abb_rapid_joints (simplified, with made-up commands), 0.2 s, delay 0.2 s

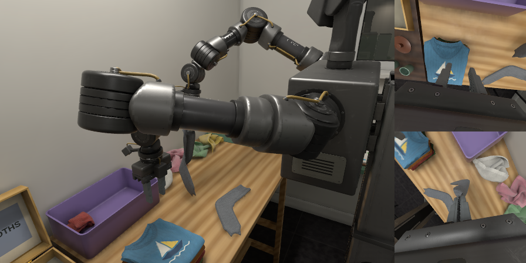R joints 125 -3 -123 90 -41 32 -60, 526 44 303, 2 20 -98, 95 -32 -5, 4. L joints 112 47 -118 120 -73 7 -25, 453 327 202, 0 0 -100, -9 -100 0, 40. Torso joints 756. Base. Camera -29 792 662, 53 -76 -37, -83 -55 -4
T_ROB_R: MoveAbsJ [124.7,-3.1,-123.2,89.7,-41.5,32.2,-60.0], v10, fine, tool0;
T_ROB_R: g_MoveTo 3.6;
T_ROB_L: MoveAbsJ [111.9,47.3,-117.8,120.2,-72.9,7.0,-24.8], v10, fine, tool0;
T_ROB_L: g_MoveTo 40.5;
Set_torso [756.3];
Set_base [0.0,0.0,0.0];

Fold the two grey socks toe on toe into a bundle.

T_ROB_R: MoveAbsJ [124.7,-3.6,-125.2,89.6,-36.6,31.2,-74.7], v40, fine, tool0;
T_ROB_R: g_MoveTo 4.7;
Set_base [-0.1,0.0,0.0];
